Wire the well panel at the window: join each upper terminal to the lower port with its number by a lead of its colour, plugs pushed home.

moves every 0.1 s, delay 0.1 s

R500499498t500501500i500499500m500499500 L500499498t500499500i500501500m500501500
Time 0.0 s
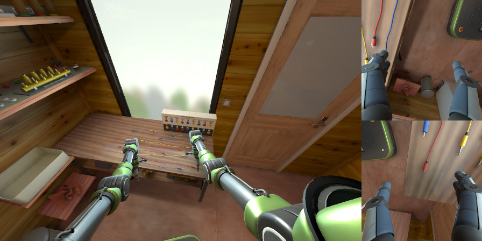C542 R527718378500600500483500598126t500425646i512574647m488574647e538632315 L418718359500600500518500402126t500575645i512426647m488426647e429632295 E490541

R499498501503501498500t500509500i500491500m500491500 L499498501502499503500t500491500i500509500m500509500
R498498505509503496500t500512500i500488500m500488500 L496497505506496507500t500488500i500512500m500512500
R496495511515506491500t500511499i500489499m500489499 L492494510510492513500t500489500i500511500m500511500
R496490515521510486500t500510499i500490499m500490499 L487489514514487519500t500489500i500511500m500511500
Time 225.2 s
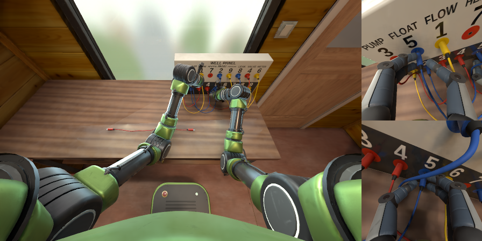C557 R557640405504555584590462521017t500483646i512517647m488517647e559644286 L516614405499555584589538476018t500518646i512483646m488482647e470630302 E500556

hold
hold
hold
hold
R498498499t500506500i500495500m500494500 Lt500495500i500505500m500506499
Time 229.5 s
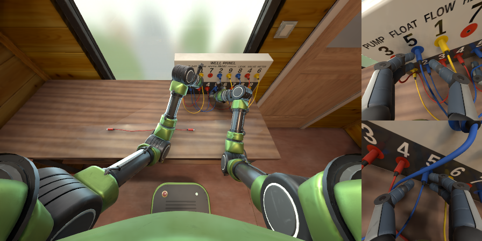C557 R557640404501554584589462524030t500476645i512523647m488523647e559644286 L516614404500554584589538475029t500524645i512478647m488478647e470630301 E500556

R502481475 L497490483
R503468461499502500500t500501500 L494484475501498499500
R504457449498506499500 L488479467502495498500
R503450439497514498500 L477479460503488497500
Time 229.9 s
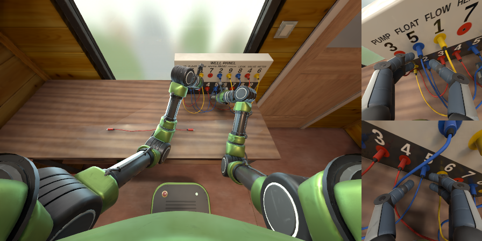C557 R558634395501554584590462523029t500476645i512522647m488523647e559646283 L515611398500554584589538476029t500524645i512478647m488478647e470632299 E500556

R500451436496522497500 L464482456503481496500
R494462441494530499500 L450490458503474494500
R488476450493535501500 L439499461503470493500
R480492460491537503500 L430509467503468493500
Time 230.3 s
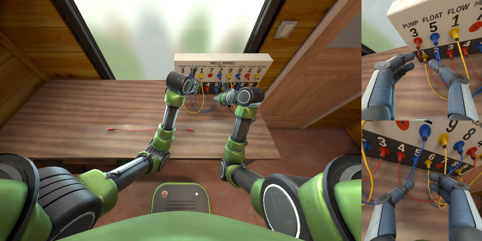C557 R558620377522558578592461503029t500477645i512522647m488523647e556647280 L503606386485552584594534496029t500524645i512478647m488478647e468637293 E500556

R474504467491537504500 L425516471503468493500
R469512472491536504500 L422521474503469495500
R465517475492534503500 L421523475502470496500
R462519478492532502500 L421525476501471498500
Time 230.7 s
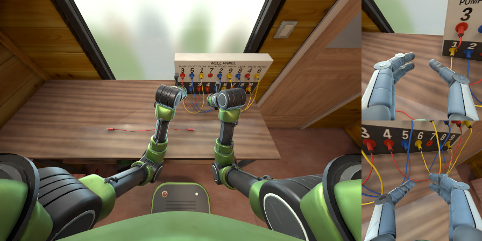C557 R551621366548566558588463470029t500477645i512522647m488523647e548648278 L479611376461551577592527529029t500524645i512478647m488478647e461644282 E500556

R461520479493531501500 L422526476499473499500
R460521480495529500500 L422527476498474500500
R459522481496528498500 L423528476498475500500
R459521481498526496500 L423529475497475501500
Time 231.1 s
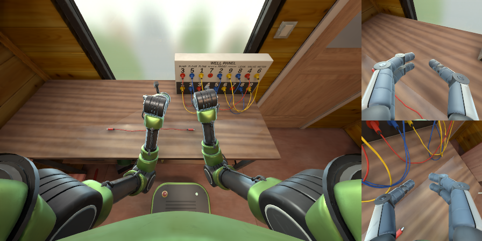C557 R539628359563570533574461445029t500477645i512522647m488523647e539647278 L453619369441553562580525554029t500524645i512478647m488478647e453650273 E500556

R459520481499524494500 L424529474496475502500
R460520481501523493500 L425529473495476502500
R461520481503521492500 L425529472495476502500
R463520480505520491500 L426530470495477502500
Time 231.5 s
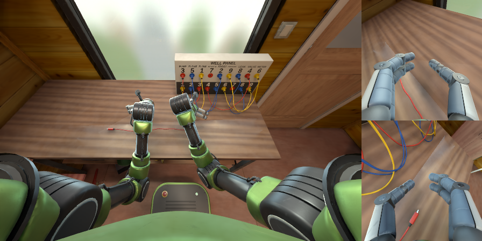C557 R526635353574566514553456428029t500477645i512522647m488523647e532646277 L429629361427554541562529573029t500524645i512478647m488478647e446652264 E500556

R464520479506518491500 L427532468494477502500
R466521478508515491500 L431533466494478501500
R470522478509512492500 L436533465494479501500
R478522479508508495500 L451530466496484501500
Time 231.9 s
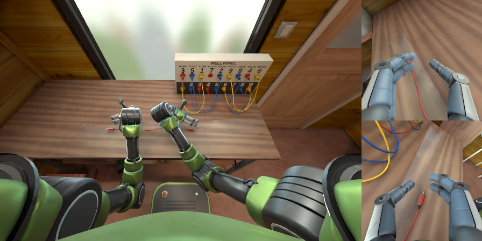C557 R515641346582557503533457416029t500477645i512522647m488523647e526645275 L405639350418555518542535584029t500524645i512478647m488478647e442654257 E500556

R486520481506504498500 L468526470497489501500
R493514487 L484517479
R498508492502500500500
R500503497
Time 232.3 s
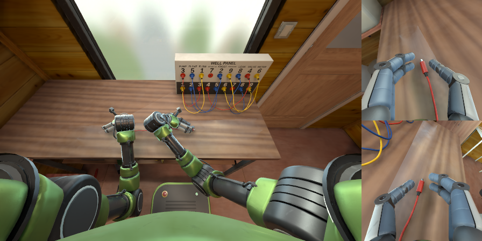C557 R510647341584555503528462412029t500477645i512522647m488523647e525647270 L394647342417555506531538587029t500524645i512478647m488478647e442654249 E500556

L500500499500499500500
hold
hold
hold
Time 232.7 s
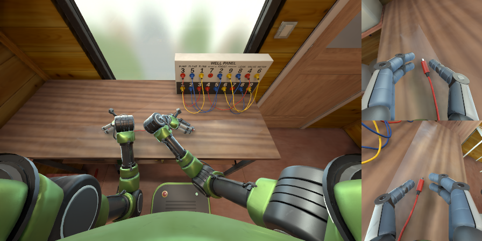C557 R510648340584554503528462412029t500477645i512522647m488523647e526647270 L394648341416555505531538587029t500524645i512478647m488478647e442654248 E500556

hold
hold
R502499499 L502499500
hold
L502499499
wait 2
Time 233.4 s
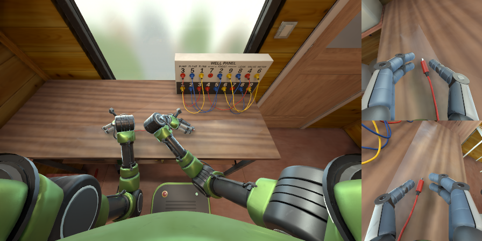C557 R510648340584554503528462412029t500477645i512522647m488523647e526647269 L394648341416555505530538587029t500524645i512478647m488478647e442654249 E500556

R502505500500503500500t500503499i500497499m500498499 L503505501500498500500t500499500i500501500m500501500
R503511500500505500500t500512496i500490497m500491497 L505510502500495500500t500492497i500507498m500507498
R503515500t500503499i500497499m500498499 L506514503t500497500i500504500m500504500
R502515499t500511497i500491498m500491498 L504514501t500494498i500506498m500505498
R501510499t500497503i500502502m500501502 L502510500t500485495i500512496m500511496
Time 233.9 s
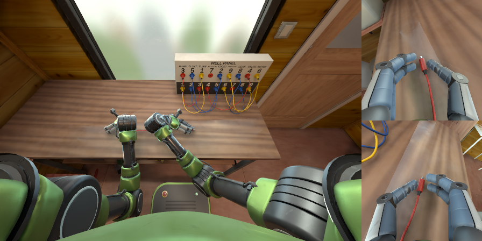C557 R511650341584554500524462411016t500484643i512517645m488518645e526647270 L395651342416555502527538588020t500519644i512482646m488482646e442654249 E500556

Rt500503500i500497500m500498500 Lt500499500i500501500m500501500
R500502499t500494503i500504502m500503502 Lt500496499i500504499m500505499
Rt500492503i500503501m500502501 Lt500509504i500493503m500495503
Rt500491503 Lt500510505m500494503
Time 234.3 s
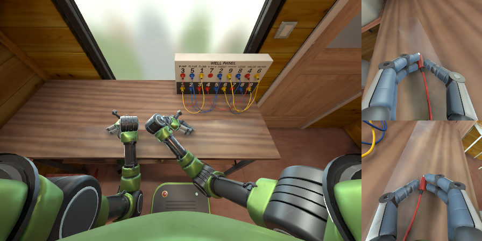C557 R511653341584554499524462410012t500487643i512515646m488516646e526647270 L395653342416555502527538589008t500512642i512487645m488486645e442654248 E500556

Rt500490503 Lt500512505m500493503
Rt500489503 L500502500500500500500t500504502i500492500m500511499
Rt500488503 Lt500489499i500493500m500517496
Rt500487503 Lt500480495
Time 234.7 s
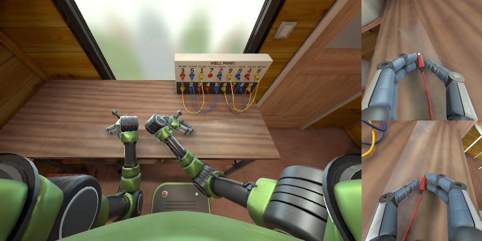C557 R510653341584554500524462410015t500486644i512518647m488518647e526647270 L395653342416554502526538589015t500514644i512481647m488483648e441654249 E500556

Rt500486504 L500502500m500515493
Rt500485504 Lm500521490
Rt500484504 Lt500489496m500525488
Rt500483504 Lt500490496
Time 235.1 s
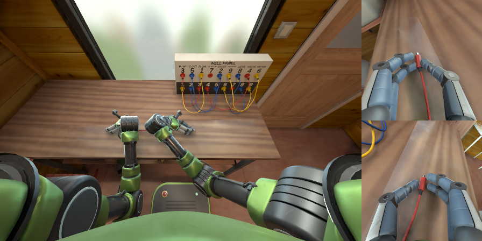C557 R511652341584554499524462410015t500486644i512518647m488518647e526647270 L395653342416554502526538589008t500505644i512476647m488484648e442654249 E500556

Rt500482504
Rt500482504
Rt500481504
Rt500481504
Rt500480504
Rt500480504
Rt500480504
Rt500479504
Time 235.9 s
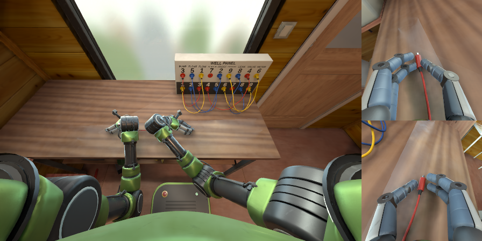C557 R511652341584554499523462410018t500483644i512518647m488518647e526647270 L395653343416554502526538589009t500506645i512476647m488485648e442654249 E500556

Rt500501501i500506500m500485496
Rt500519496
R501504500t500518496
Rm500487497
Rt500511497m500481494
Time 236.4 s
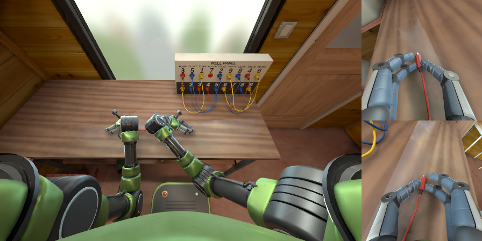C557 R510653341584554500524462410010t500491644i512523647m488513646e526647270 L395653342416554501526538589009t500506645i512476647m488484648e442654249 E500556

Rt500511497m500480493
Rt500513496
hold
hold
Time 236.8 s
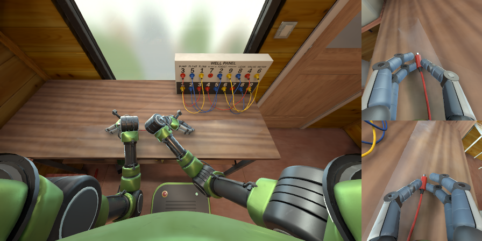C557 R510653341584554499524462411009t500492645i512524647m488513648e526647270 L396653342416554502526538589009t500506645i512476647m488485648e442654249 E500556

Rm500479491
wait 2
R502497499 L500496500
R502492500500499500500 L500491500500501500500
R500485503500495500500 L502483503500505500500
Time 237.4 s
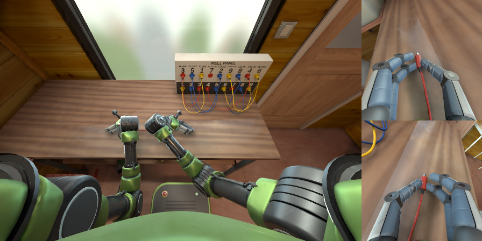C557 R510653341584554499524462411009t500493646i512524647m488514648e526647270 L396653342416555501526538589009t500506645i512476647m488485648e442654249 E500556

R498479506500491500500 L503478506500509500500
R496478509500487500500 L505477510501513500500
R496480511500484500500 L505480512500516500500
R496485511500485500500 L506485511500515500500
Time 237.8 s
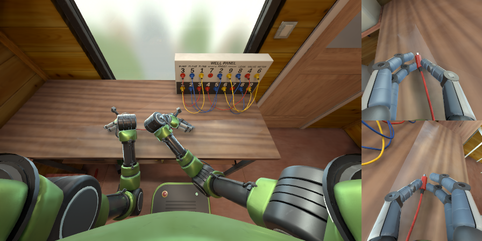C557 R510647342584554506531462413009t500493646i512524647m488514648e526647270 L396647344417555508533538586009t500506645i512476647m488485648e442654250 E500556

R497490510500487500500 L505490509500513500500
R498494506 L503493506
hold
L501498501
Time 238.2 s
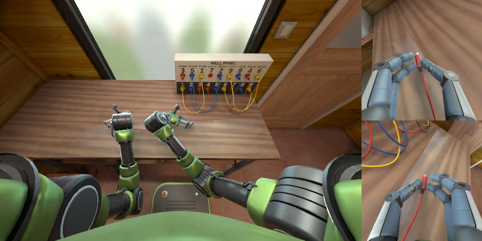C557 R509643346582554518543462418009t500493646i512524647m488514648e526647270 L398643348419555520546538580009t500506645i512476647m488485648e441654251 E500556

hold
hold
R508501501498498500500 L510495503501503501500
R517502504494496500500 L520489507502507501500
R531505510489493500500 L537482516504512500500
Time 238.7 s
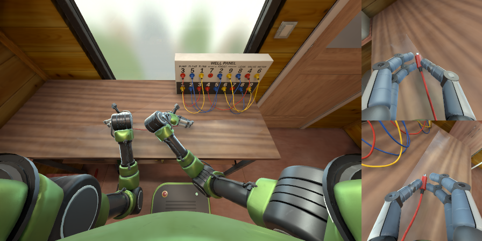C557 R509643347582554519544461419009t500493646i512524647m488514648e526647269 L398643348419555522547538580009t500506645i512476647m488485648e441654251 E500556

R542506515485490501500 L551476523505517500500
R552505519484487503500 L562472529506520500500
R558502520485484505500 L567470532506521500500
R562496518489482507500 L570469533507522499500
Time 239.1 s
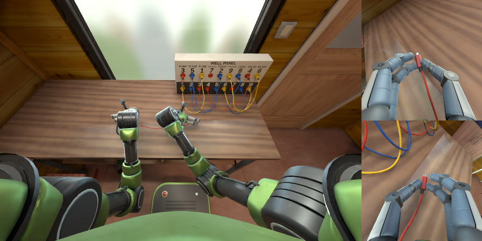C557 R520645351579558518552451430009t500493646i512524647m488514648e532648270 L412637355424553537559535573009t500506645i512476647m488485648e442654254 E500556

R565490515492480508500 L570469533506522499500
R565483512497479508500 L571469532506522499500
R566477509501478507500 L571469532506521500500
R565470507505477505500 L572470530505521500500
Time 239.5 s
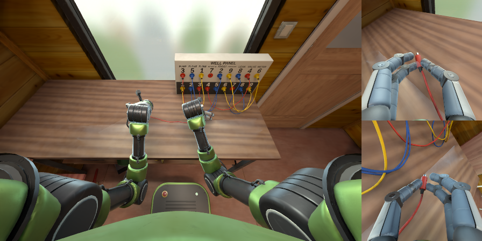C557 R540643357569567527569449448009t500493646i512524647m488514648e541650270 L434627366435550557575530559009t500506645i512476647m488485648e445653263 E500556

R564465504508477503500 L573471529505521500500
R561461503511477501500 L574472526504522500500
R558460503513477499500 L575474524503522500500
R553460505514478497500 L577476522502521501500
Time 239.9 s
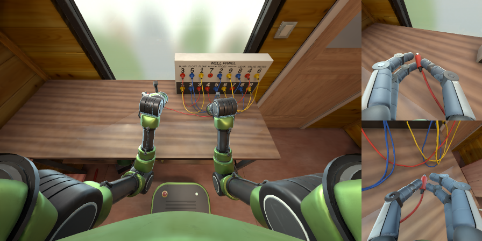C557 R560633359556567548583456465009t500493646i512524647m488514648e549651268 L458617377450547573587527542009t500506645i512476647m488485648e451650273 E500556

R548461507513478495500 L578479520501521501500
R543466510512479494500 L579481517501521502500
R538472514511479494500 L580484515500521502500
R531481520509480495500 L581487513499520502500
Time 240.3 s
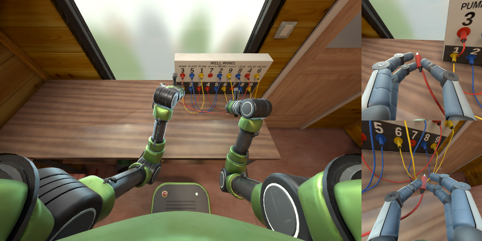C557 R576621362544557569588457480009t500493646i512524647m488514648e557651269 L483610384467545583594528521009t500506645i512476647m488485648e460645282 E500556

R526489525506480496500 L582490513498520503500
R520501532504480498500 L582494513497519503500
R515512538502480500500 L581498514496518504500
R509525547500480503500 L581502516494517504500
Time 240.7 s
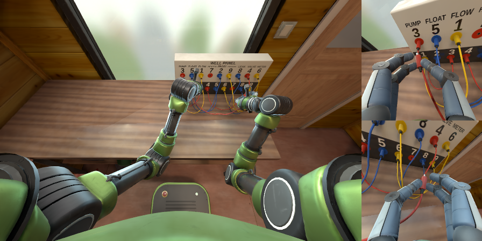C557 R585617370529550582589454497009t500493646i512524647m488514648e564649274 L510607389485546588595532500009t500506645i512476647m488485648e470638289 E500556

R505534554498481505500 L578505519494516505500
R501542558496484506500 L569509522494514505500
R498546558496488506500 L556512524494511505500
R495542550497492504500 L537513523495507503500
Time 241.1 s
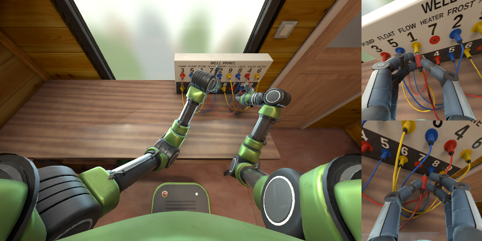C557 R587627387509552585589458516009t500493646i512524647m488514648e569645281 L536609394497551586591536482009t500506645i512476647m488485648e480629296 E500556

R494534539 L519512521
R495520524 L506508514
R497510511
hold
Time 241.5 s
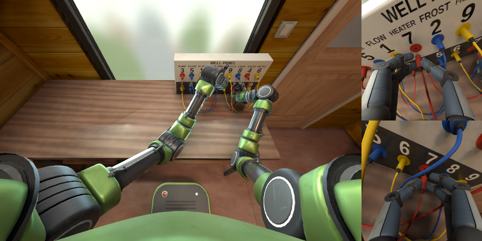C557 R586638400501554584589462524009t500493646i512524647m488514648e570642287 L545613401500554584589538475009t500506645i512476647m488485648e485622301 E500556

R499500500
hold
hold
hold
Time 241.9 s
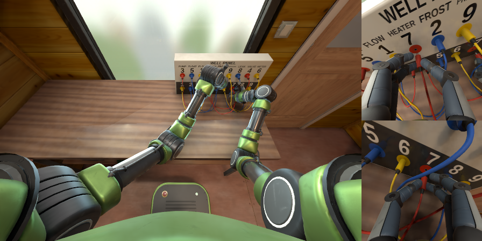C557 R586640402501554584589462524009t500493646i512524647m488514648e570641288 L546613402501554584589538475009t500506645i512476647m488485648e485622301 E500556

hold
hold
hold
hold
R498498499 L498499499
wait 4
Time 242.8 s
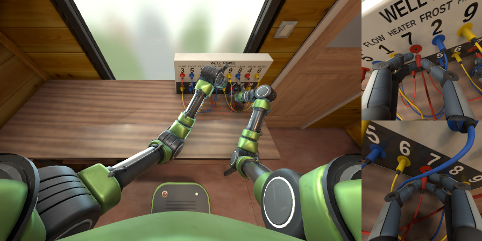C557 R586639402501554584589462524009t500493646i512524647m488514648e570641288 L545613402501554584589538475009t500506645i512476647m488485648e484622301 E500556

R498499503499502500500 L498499501499500500500
R498499506499504500500 L497498504
R498499509 L497498507499499500500
R499499510 L498498509
R499499511 L499499511
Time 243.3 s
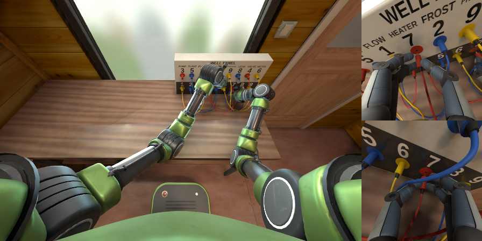C557 R586639404503555584590462521009t500493646i512524647m488514648e570641289 L545613404500555583589538475009t500506645i512476647m488485648e485621302 E500556

R499499512 L499499512
R499498509
L498499505
hold
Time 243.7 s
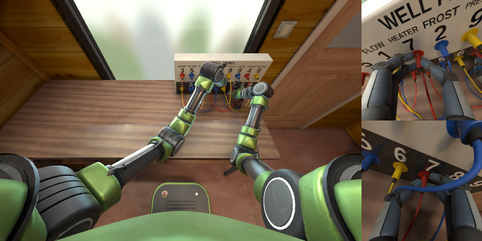C557 R586639407504555583590462521009t500493646i512524647m488514648e570640292 L545613407500555583589538475009t500506645i512476647m488485648e485619305 E500556

hold
hold
hold
hold
